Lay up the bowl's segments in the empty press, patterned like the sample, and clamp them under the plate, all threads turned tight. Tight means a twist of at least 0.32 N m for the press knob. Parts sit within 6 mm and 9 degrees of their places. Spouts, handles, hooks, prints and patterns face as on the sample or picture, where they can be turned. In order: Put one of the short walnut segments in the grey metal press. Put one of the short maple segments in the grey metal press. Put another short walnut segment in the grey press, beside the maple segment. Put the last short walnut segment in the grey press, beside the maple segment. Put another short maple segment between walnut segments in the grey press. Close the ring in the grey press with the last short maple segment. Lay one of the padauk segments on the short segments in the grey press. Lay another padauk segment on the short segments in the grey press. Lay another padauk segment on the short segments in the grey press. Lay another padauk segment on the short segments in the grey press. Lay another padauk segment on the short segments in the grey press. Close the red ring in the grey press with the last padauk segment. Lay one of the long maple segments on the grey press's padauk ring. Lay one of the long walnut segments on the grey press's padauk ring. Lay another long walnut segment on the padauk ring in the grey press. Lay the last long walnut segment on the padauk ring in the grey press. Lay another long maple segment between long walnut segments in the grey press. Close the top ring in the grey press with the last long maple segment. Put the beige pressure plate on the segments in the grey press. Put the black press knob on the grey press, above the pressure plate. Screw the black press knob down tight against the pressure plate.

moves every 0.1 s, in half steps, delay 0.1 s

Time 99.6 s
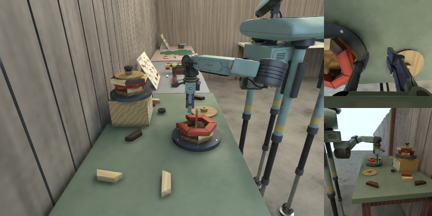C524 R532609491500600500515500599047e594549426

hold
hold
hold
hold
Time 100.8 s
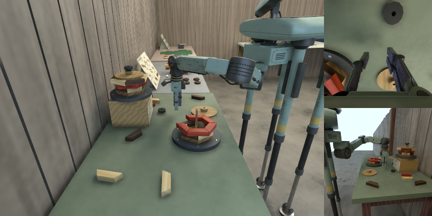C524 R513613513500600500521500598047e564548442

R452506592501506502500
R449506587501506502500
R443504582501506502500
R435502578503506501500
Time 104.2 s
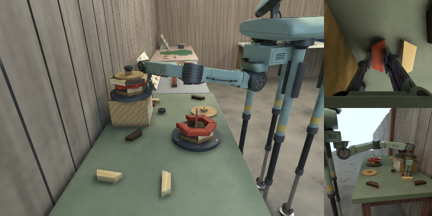C524 R470625548500600500534500594030e532560482

hold
R500486500
R500460500
R520444498500492500500
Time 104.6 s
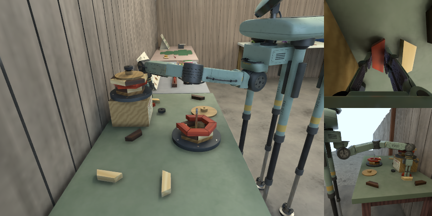C524 R470623548500600500534500594029e532558482

R555446494500478500500
R582458481500470500490
R592468465499466498500e542470429
R591476449499464498500e543496418
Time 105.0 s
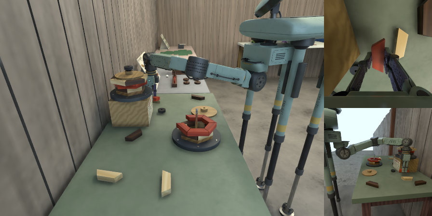C524 R483612545499600500518500598029e539550471

R588480435501462497500e551498413
R579482421501462497500e562490414
R568482414501462496500e570488418
R560484407499462496500e568510419
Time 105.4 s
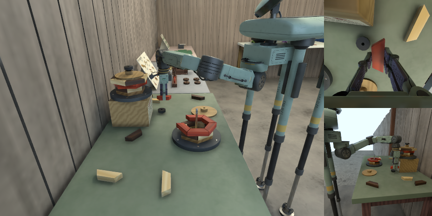C524 R501608531499600500490500599029e552548452

R546486398499464498500e571520422
R536488393499464498500e578510430
R525488393499464498500
R519488391499462498500
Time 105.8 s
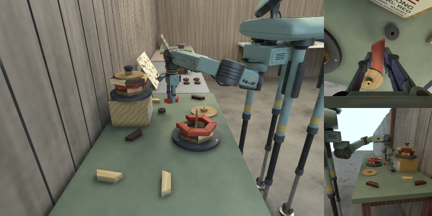C524 R510605509499600500463500593029e569550437

R511490387499462498500
R505492389500464500500
R503492387500464500500
R503496389500464500500
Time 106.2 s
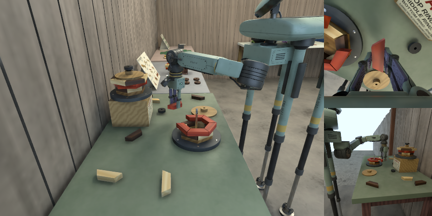C524 R513603485500600501439499579029e586550429

R508500390497462499500
R520506407497466499500e557506481
R534510438498474501500e557512481
R534510468500482500500e544508487
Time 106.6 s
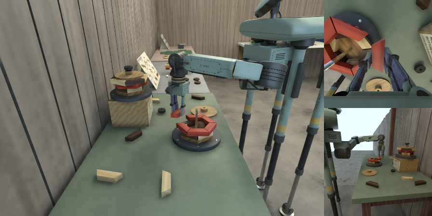C524 R516603463500600500421500561029e599552424

R517506488
hold
hold
hold
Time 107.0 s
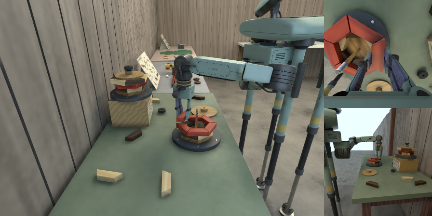C524 R519604461500600500417500556029e601552424

R500516500
R501532502
R501534502
R500522500
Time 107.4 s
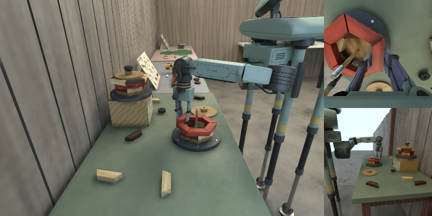C524 R519609461500600500418500557029e601554423

R500512500
hold
hold
R500502500500500500518
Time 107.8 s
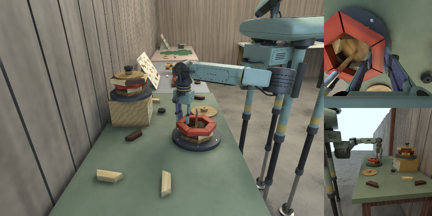C524 R519611461500600500418500557029e601555423

hold
R500500500
hold
hold
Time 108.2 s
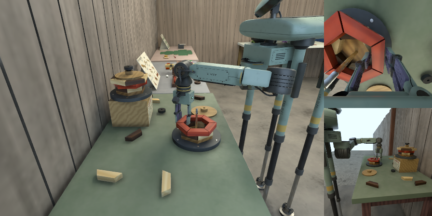C524 R519611461500600500418500557047e601555423

hold
R500486500
R500462500
R494454521500506500500
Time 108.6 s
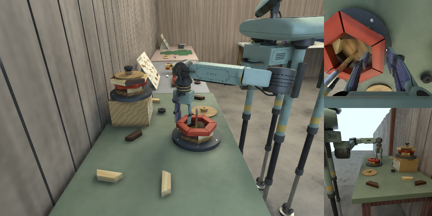C524 R519609461500600500418500557047e601553423

R487468561500518500500
R482486592500528500500
R485498606500532500500
R487504612500534500500
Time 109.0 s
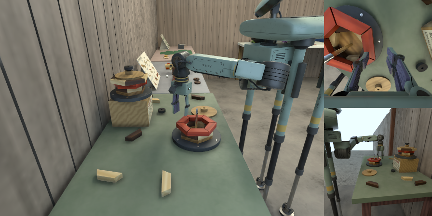C524 R516603475500600500427500568047e590550427

R485508613500534500500
R482512611500534500500e418506533
R480516610500534500500
R475518609502534499500
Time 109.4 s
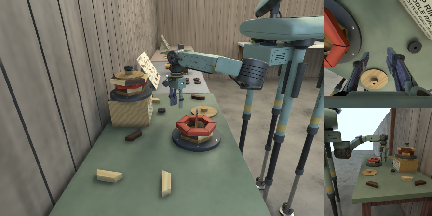C524 R513605499500600499446501584047e572550435

R468516607503534501500
R464516602501532502500
R459518604501534502500
R453518600502532499500
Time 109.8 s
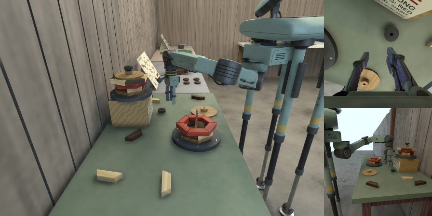C524 R506609523500600499470501595047e553551450

R449518595502532499500
R444518592501532502500
R437516590501534502500
R433518590501534502500
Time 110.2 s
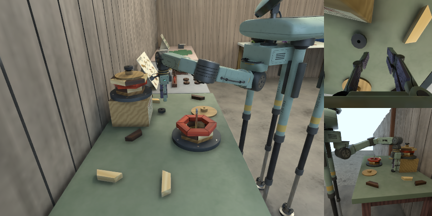C524 R494612544501600499494501600047e538555469

R431520584501532502500
R437520576501530502500
R451522563501524502500
R469518540501516504500
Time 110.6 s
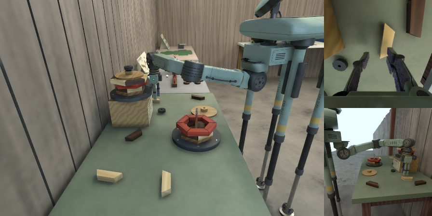C524 R481617562501600499518501598047e530560489

R486508515
hold
hold
R499500498502500499500
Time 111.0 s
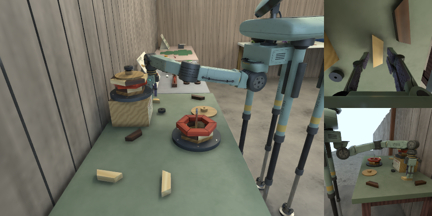C524 R478618565500600499523501597047e529560491

hold
hold
R498516501
R498534501
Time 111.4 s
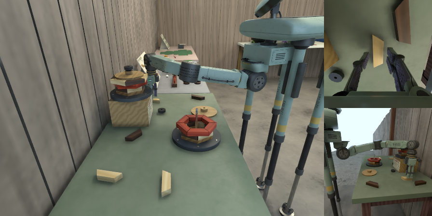C524 R478619565500600500523500597047e529561491

R500534500
R500522500
R500512500
hold
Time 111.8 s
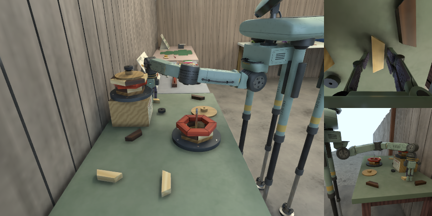C524 R478625565500600500523500597047e529564490

hold
hold
R500498500500500500474
hold
R500500500
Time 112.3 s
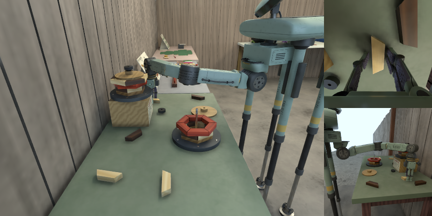C524 R478625565500600500523500597044e529564490

hold
hold
hold
hold
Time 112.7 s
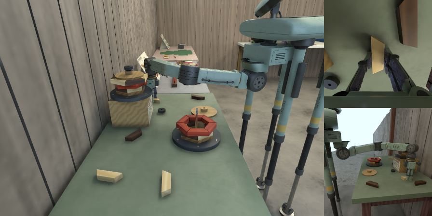C524 R478625565500600500523500597030e529564490

hold
R500486500
R500460500
R512444485500492500500
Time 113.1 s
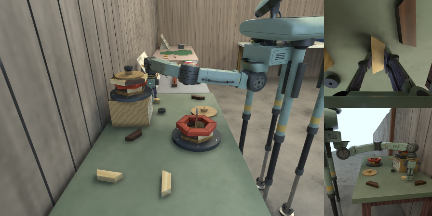C524 R478621565500600500523500597029e529562491

R534448463500480500500e517474454
R553458443500470500500
R563468429499464498500
R565474424499464498500
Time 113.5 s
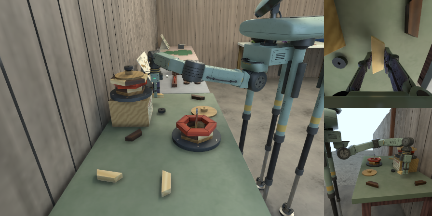C524 R488612554499600500503500600029e535556476

R563478422499464498500
R563480418499464498500
R561482419499464498500
R563484416499462498500
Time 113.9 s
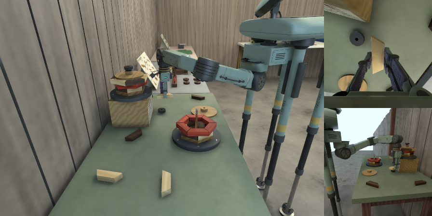C524 R502607537498600500476500597029e547550458

R561484419501462496500
R559484417501464497500e573490429
R558484415499464498500e579492434
R558486413499464498500
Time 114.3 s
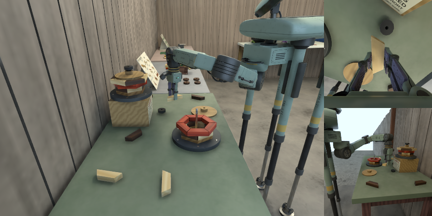C524 R514604519499600500450499587029e563547442

R557486412499462498500
R553486413499464498500
R553488413499464498500
R553488411499462498500
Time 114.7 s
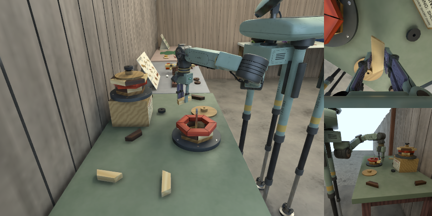C524 R526601500499600500429499570029e585545431

R553488411499462498500e604506465
R551488412499464498500
R550490410499464498500
R548492410499464498500
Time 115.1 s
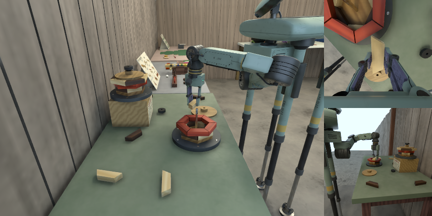C524 R538598481499600500412499548029e608547425

R547492406499464498500
R545494407500464500500
R543496406500464500500e587518503
R539502413499466498500e573518505
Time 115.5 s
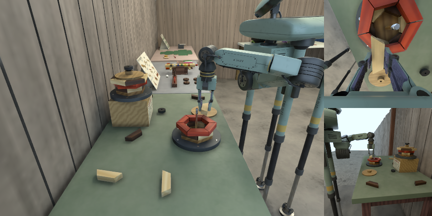C524 R548597460499600500402499522029e630550424

R530510431499472498500
R517512456497482499500
R506506481498492501500
hold
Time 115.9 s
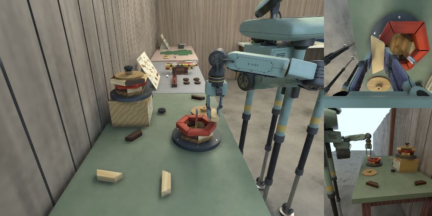C524 R552599450500600500400500507029e638552425

hold
hold
R500516500
R500532500
R500532500
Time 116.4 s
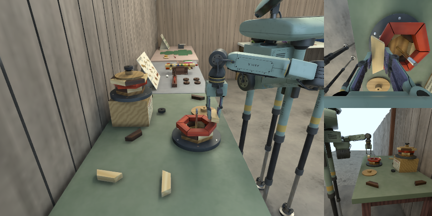C524 R552601450500600500400500508029e638554425

R501524502
hold
hold
R500502500
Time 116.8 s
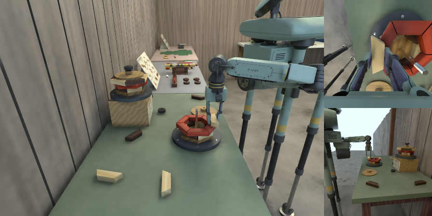C524 R552605450500600500400500508029e639555425

hold
R500502500500500500518
hold
hold
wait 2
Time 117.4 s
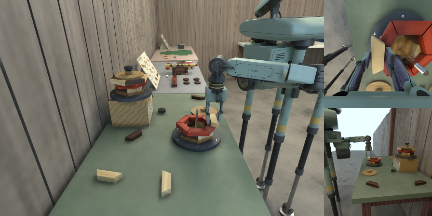C524 R552606450500600500400500508046e639555425

hold
R500486500
R500462500
R491454518500506500500
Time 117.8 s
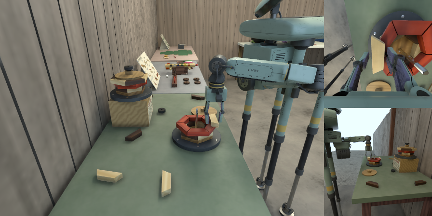C524 R552603450500600500400500508048e639553425

R475466552499516498500
R460482583499524498500
R452494596500528500500e409480492
R449502599500528500500e399486495
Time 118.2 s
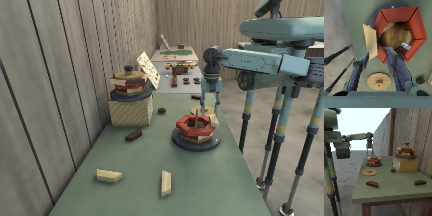C524 R546597463500600499402500520047e624547424

R449506599500528500500
R446510598502528499500
R446508598503528501500e382506512
R444510597503528501500e374526514
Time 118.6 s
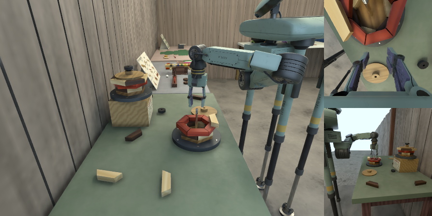C524 R535598484501600499409501540047e600545426

R443512595501528502500e379520528
R444512592501528502500
R443512595501528502500
R440514593500528500500
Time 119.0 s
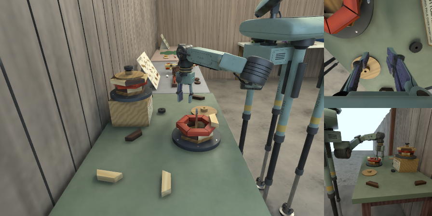C524 R523600505500600499419500559047e574547435

R438514592503528501500
R440514592503528501500
R438514592501528502500
R435514591501528502500e418518578
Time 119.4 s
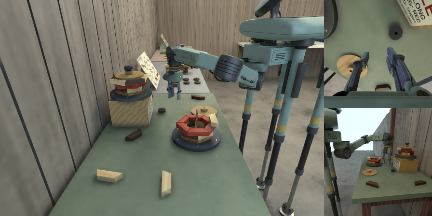C524 R510604525501600500434501575047e554547451

R435516589501528502500
R436518587501528502500
R434516587501528502500
R432516588501528502500
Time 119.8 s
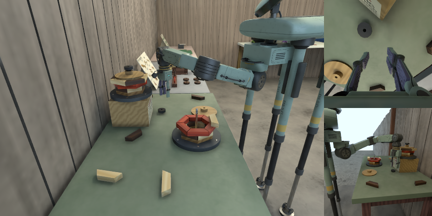C524 R496607545501600499451501587047e539552470

R433518583501526502500
R431520584501528502500
R430520582501528502500
R428522581501528504500
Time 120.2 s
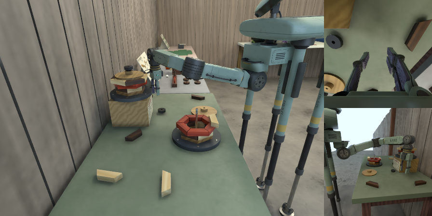C524 R481611564501600499470501595047e530557493

R427524579501528504500
R434528568501524502500
R446530554501520502500
R463524533501514504500
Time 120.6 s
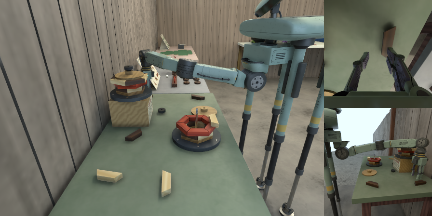C524 R467616581501600499489501599047e527563517

R481510513
R493502498501502502500
hold
hold
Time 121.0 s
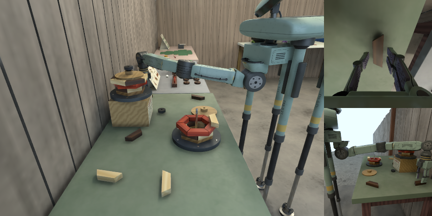C524 R464618584500600500494500600047e528564520

R497518499
R497534499
R500534500
R500522500
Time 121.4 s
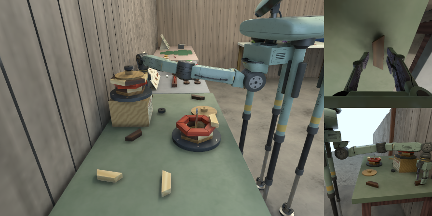C524 R464623584500600499494501600047e527567519

R500512500
hold
hold
hold
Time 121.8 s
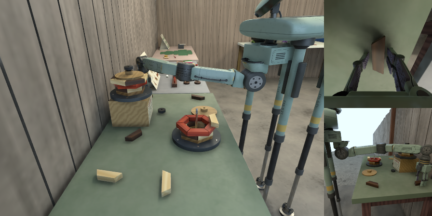C524 R464625584500600500494500600048e527567519

R500498500500500500474
hold
hold
hold
hold
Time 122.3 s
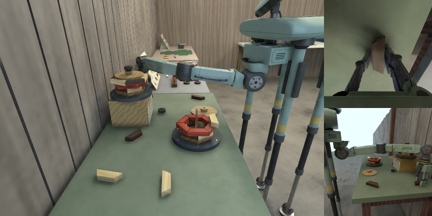C524 R464625584500600500494500600031e527567519

hold
hold
hold
R500486500
